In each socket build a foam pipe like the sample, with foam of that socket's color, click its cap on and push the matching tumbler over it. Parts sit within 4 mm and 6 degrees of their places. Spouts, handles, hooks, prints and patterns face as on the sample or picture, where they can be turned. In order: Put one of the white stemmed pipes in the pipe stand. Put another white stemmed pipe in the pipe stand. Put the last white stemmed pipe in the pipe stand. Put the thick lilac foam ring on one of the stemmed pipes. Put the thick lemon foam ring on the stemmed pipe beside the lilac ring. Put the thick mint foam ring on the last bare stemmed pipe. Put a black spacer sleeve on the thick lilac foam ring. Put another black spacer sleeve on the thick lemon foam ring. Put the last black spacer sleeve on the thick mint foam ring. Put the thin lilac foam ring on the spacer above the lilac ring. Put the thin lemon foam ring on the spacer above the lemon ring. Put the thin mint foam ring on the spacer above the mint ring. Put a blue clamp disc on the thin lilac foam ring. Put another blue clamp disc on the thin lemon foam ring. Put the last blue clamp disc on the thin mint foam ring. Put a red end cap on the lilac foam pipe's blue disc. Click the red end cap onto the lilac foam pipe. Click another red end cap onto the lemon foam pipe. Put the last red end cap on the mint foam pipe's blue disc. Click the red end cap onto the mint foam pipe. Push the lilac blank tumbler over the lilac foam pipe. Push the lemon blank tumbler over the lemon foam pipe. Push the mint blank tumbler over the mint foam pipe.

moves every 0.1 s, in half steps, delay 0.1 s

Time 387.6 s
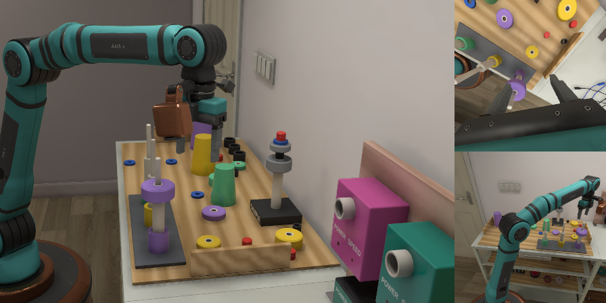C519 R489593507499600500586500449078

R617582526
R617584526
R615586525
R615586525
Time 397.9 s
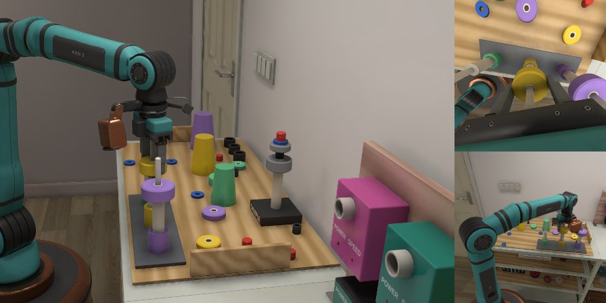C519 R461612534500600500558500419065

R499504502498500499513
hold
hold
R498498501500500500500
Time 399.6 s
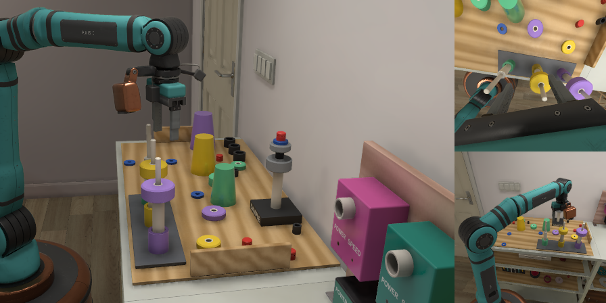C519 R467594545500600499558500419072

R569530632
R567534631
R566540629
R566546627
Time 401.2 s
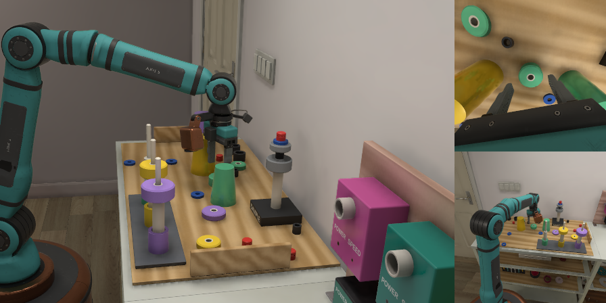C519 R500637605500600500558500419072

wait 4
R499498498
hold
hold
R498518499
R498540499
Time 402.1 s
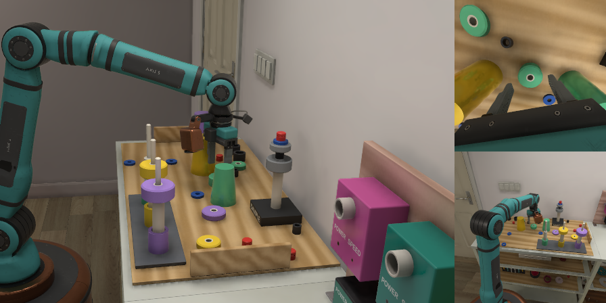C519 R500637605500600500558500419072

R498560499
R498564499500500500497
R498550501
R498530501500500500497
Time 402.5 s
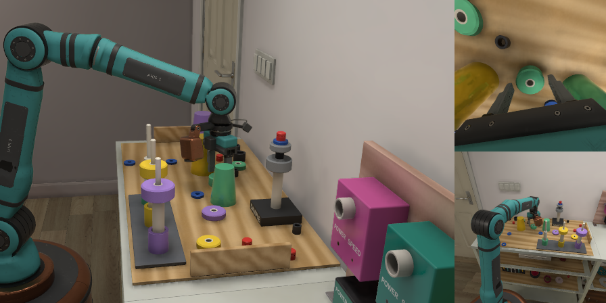C519 R500645605500600500558500419069

R498512501
R498502499500500500497
hold
R498498499500500500497
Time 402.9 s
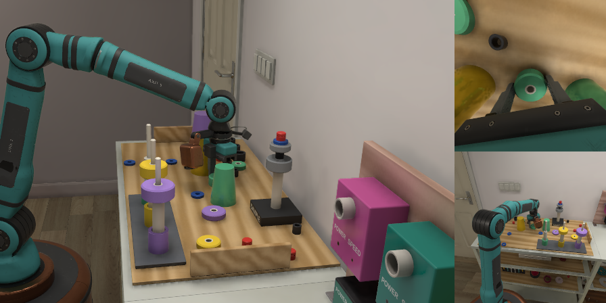C519 R500649605500600500558500419063

hold
R498498499500500500497
hold
hold
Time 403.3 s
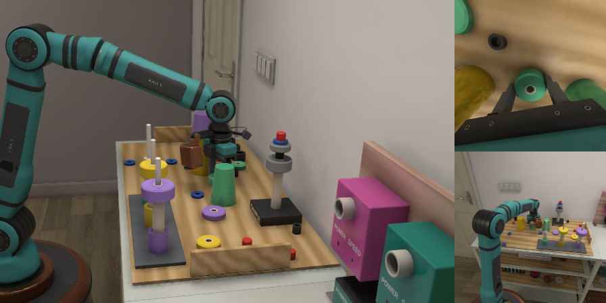C519 R500649605500600500558500419058

R498498501500500500497
hold
hold
R498498499500500500497
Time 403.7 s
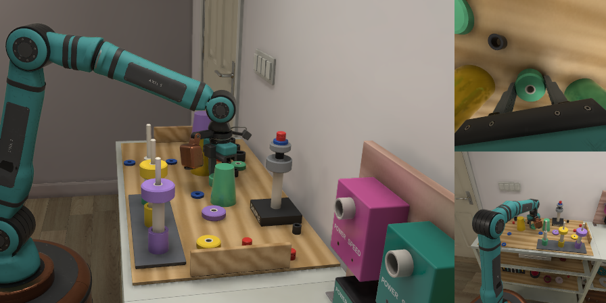C519 R500649605500600500558500419055

R498484499
R498460499
R495426497502500499497
R492394494
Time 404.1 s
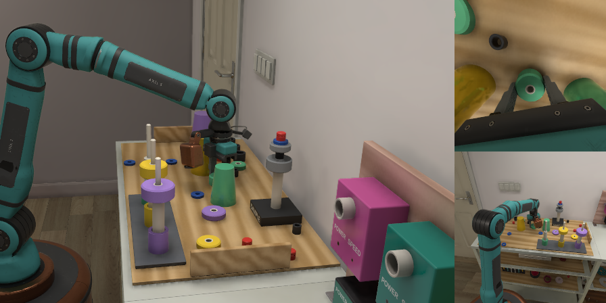C519 R500648605499600500558500419053

R487372489
R481362482
R470360475499500498497
R462364467500500500496
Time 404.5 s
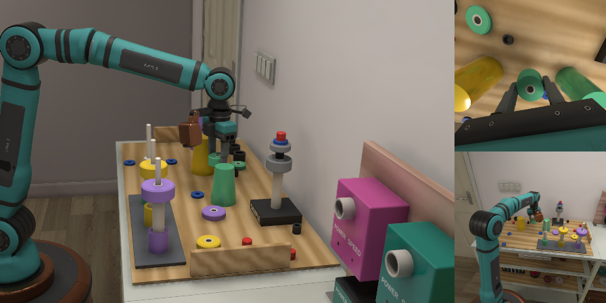C519 R498629603500600500558500419051

R451370457500500500508
R440378448500500500508
R429390438
R419402431
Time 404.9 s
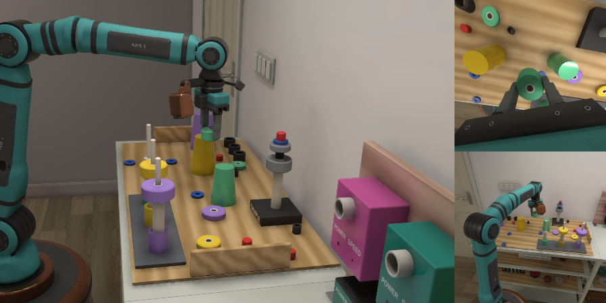C519 R492608597500600500558500419048

R411414425500500500508
R405426418
R402434415
R399442411
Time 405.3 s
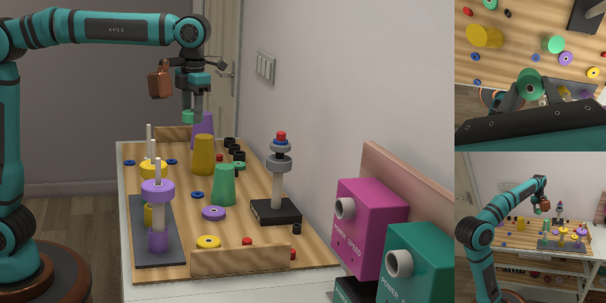C519 R478594586500600501559500419048

R399454411
R397468410
R410490423
R435516445
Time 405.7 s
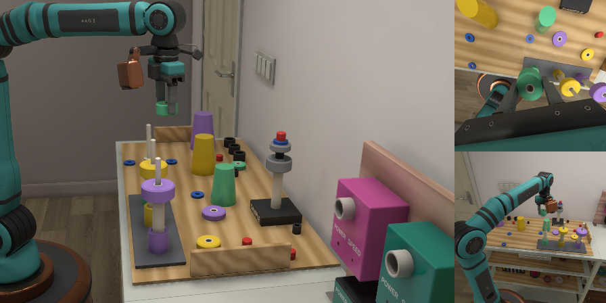C519 R464586573500600501559501419047

R463528471
R484524488
hold
hold
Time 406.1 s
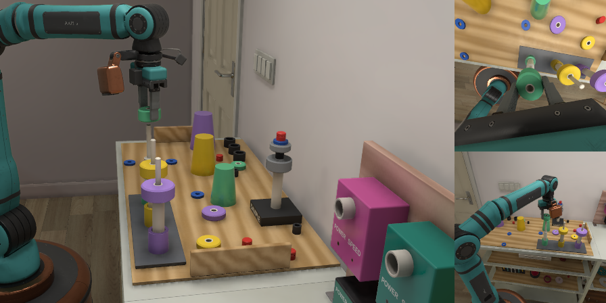C519 R454588564500600501559501419047

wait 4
R499498502
hold
hold
R496504501
R494510500
R494512500
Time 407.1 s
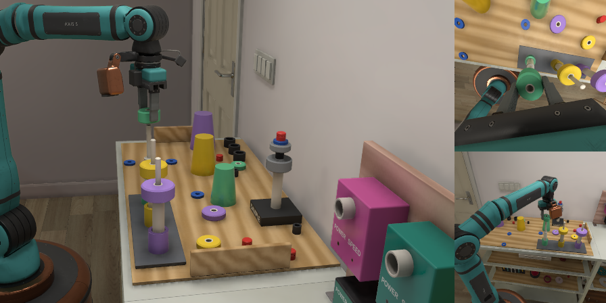C519 R454589564500600500559500419047

R496510499
R498506501
R498506501
R498506501
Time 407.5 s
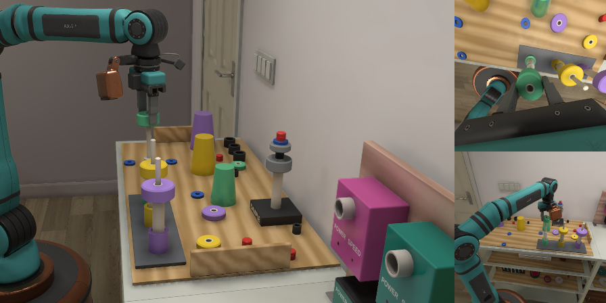C519 R453592564500600500559500419047

R498506501
R498508501
R498510501500500500508
R498508501500500500508
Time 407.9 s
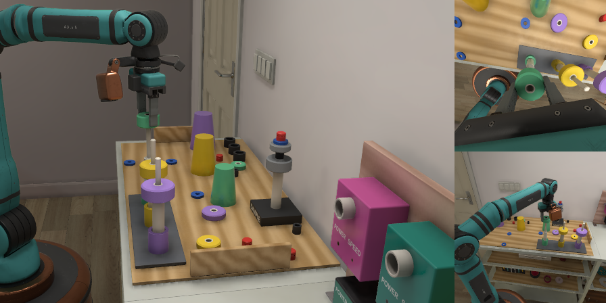C519 R453593564500600500559500419051

R498502501500500500508
R498500501498500501508
R498498501498500501508
R499498502500500500508
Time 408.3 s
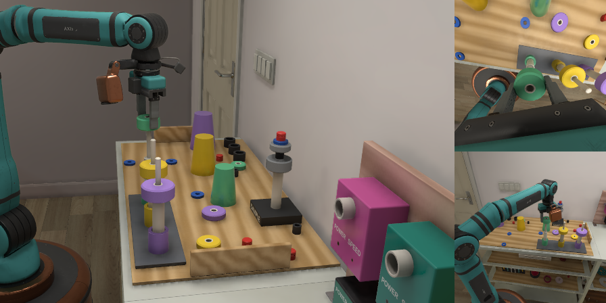C519 R453594564500600500559500419056

R499498502500500500508
R498498501500500500508
hold
R498496501500500500508
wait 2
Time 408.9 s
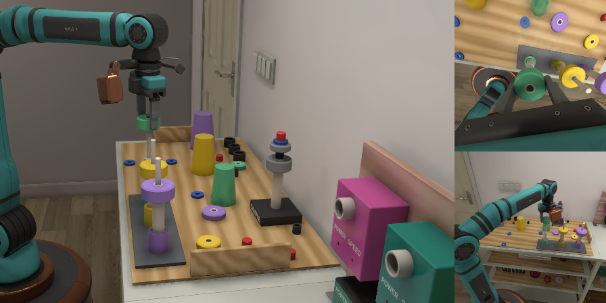C519 R453594564500600500559500419058

R498498501500500500508
R498502501
R498518501
R498538501
R499566502
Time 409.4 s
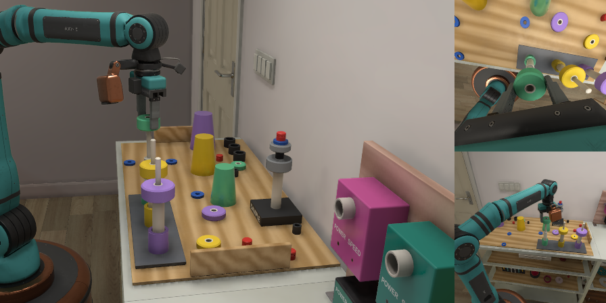C519 R454595564499600500559500419058

R499584502
R499586502
R498574501
R498550501
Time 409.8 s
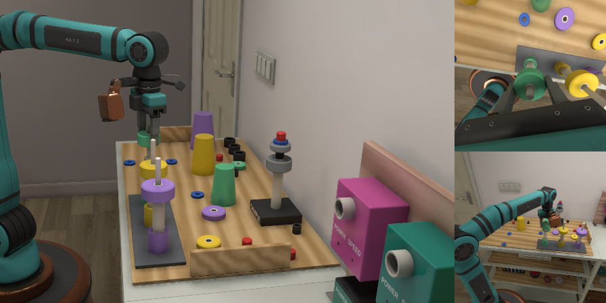C519 R454605564499600500559500419058

R498530501
hold
R498504501499500498513
hold
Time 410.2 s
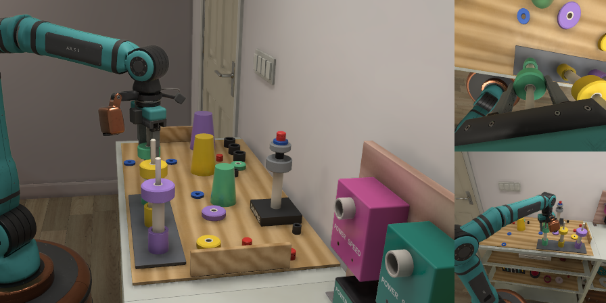C519 R454614564499600500559500419058

hold
hold
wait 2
R498472501
R498442501
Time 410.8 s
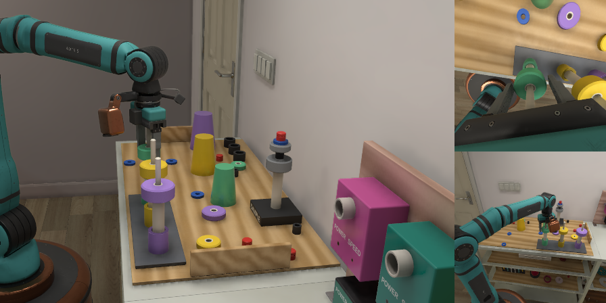C519 R454614564500600500559500419071

R498404501
R502378499
R519368495500492500500
R542374486500484500463
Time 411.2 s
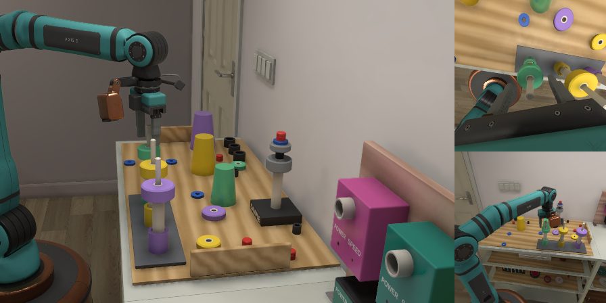C519 R454602564500600500559500419071

R579404476500476500500
R607438467500472500500
R630472460500470500500
R638494458500470500500
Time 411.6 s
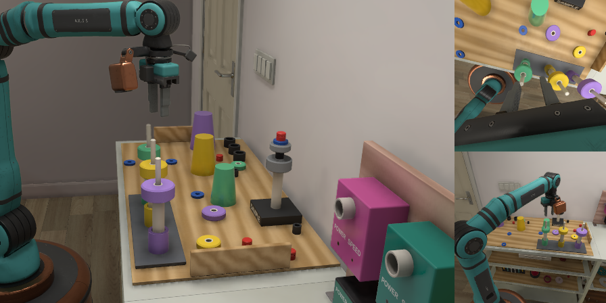C519 R461586562500600500565500424039

R640508458500470500500
R639516456500470500500
R639522456500470500500
R637528456500470500500
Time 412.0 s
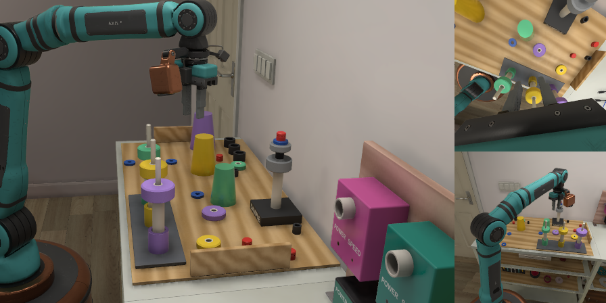C519 R486585554500600500578500438034

R636532459501470498500
R634538459501470498500
R632544458499470498500
R628552459499472498500
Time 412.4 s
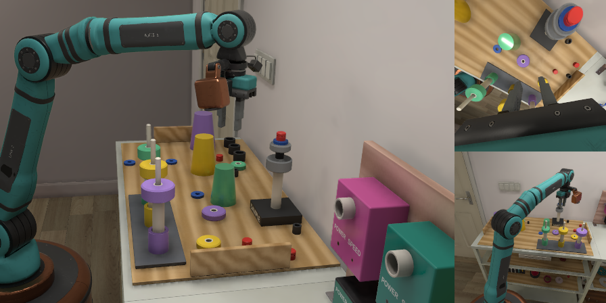C519 R506589548499600500587501450034

R624562462500472500500
R619572463500472500500
R611584466500470500500
R601596468499470498500
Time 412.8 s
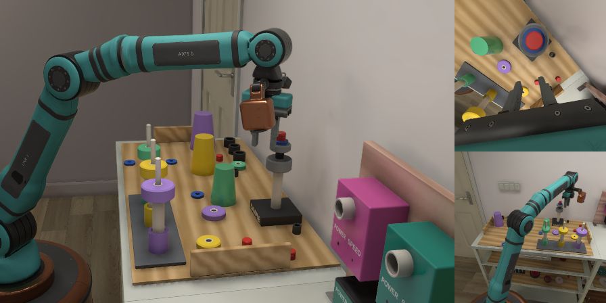C519 R527598541499600500594501465034

R586608472499470498500
R571620479499470498500
R553630483499470498500
R538630488499472498500
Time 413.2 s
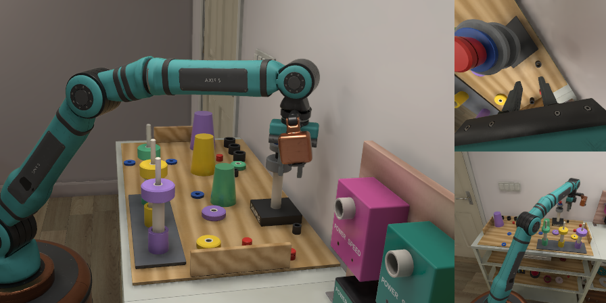C519 R545616536499600500599501483034

R521612492499478498500
R510586497500484500500
R502550499
hold
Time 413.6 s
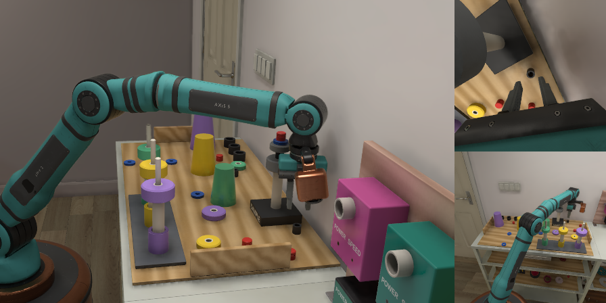C519 R550636534500600500600500497034

R498506501
hold
hold
R498516501
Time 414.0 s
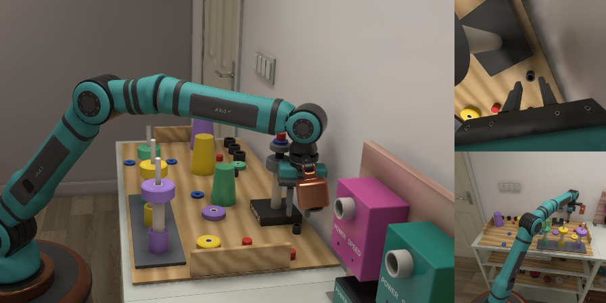C519 R550639534500600500600500499034

R498534501
R498550501
R498554501
R498542501
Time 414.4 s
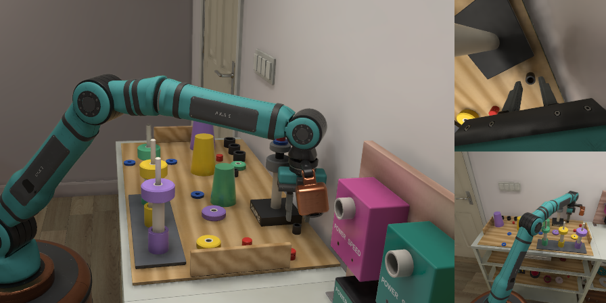C519 R550643534500600500600500499034

R498526501
hold
R498502501
hold
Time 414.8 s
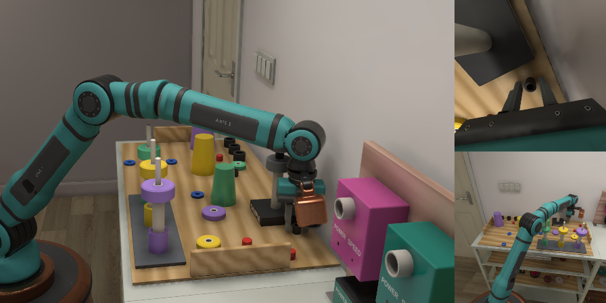C519 R550650534499600500600501499034

R498498501499498498482
hold
hold
R499498502500500500500
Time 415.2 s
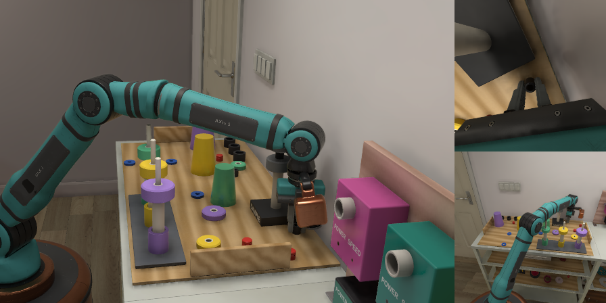C519 R550650534500600500600500499020

hold
R499498502500500500493
R498496501500500500504
hold
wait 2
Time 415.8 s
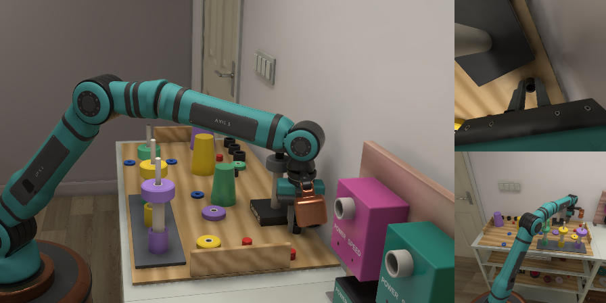C519 R550650534500600500600500499020

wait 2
R498474501
R498446501
R498408501
R498382501
R496366499
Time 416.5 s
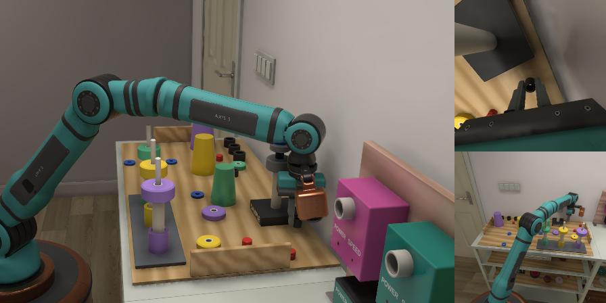C519 R550645534500600500600500499020

R491358498
R482358495
R473358491
R459362486
